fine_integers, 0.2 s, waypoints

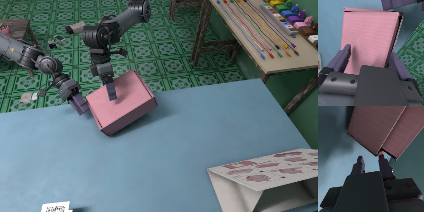R 516 -140 65, 75 32 -57, 41 45 79, 36. L 517 -23 140, 34 1 -94, -94 -5 -34, 94. Base. Camera 1069 -79 748, -54 27 -79, 38 92 6
51614,-14000,6545,10287,21148,9281,3592,51715,-2322,14007,-20840,19877,-3555,9359,0,0,0

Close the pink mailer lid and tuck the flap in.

51616,-13986,6557,10278,21148,9297,3599,51655,-2092,13807,-20918,19908,-3681,9354,6,-14,0
